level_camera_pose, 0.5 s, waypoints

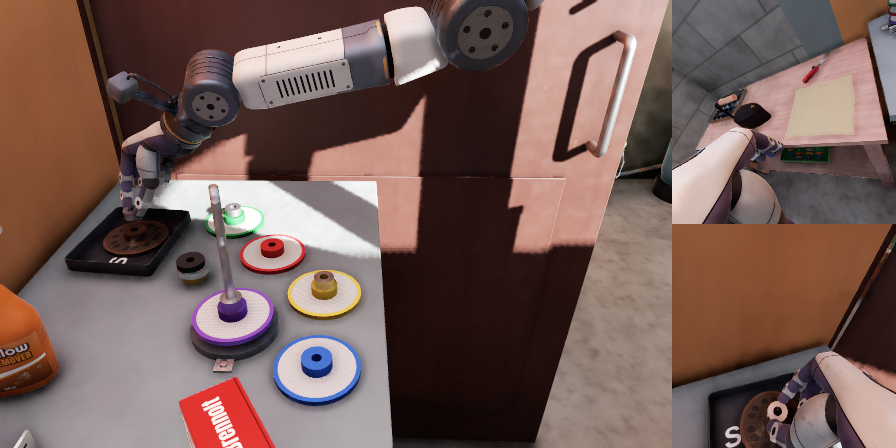R -295 349 630, -31 91 -28, -68 0 74, 9, tips 15 29 124, 15 61 125, 7 44 65, -10 41 57, -21 41 52. L 245 194 -19, 0 100 0, 85 0 53, 96, tips 15 12 123, 21 -106 124, 4 -106 125, -13 -107 122, -28 -104 102. Base. Camera 410, -1 52 85, 100 1 0
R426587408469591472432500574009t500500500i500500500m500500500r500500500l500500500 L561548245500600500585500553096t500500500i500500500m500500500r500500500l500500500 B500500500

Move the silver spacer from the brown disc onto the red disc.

R448584403472591469426500567000t503518495i503482494m499501498r499501499
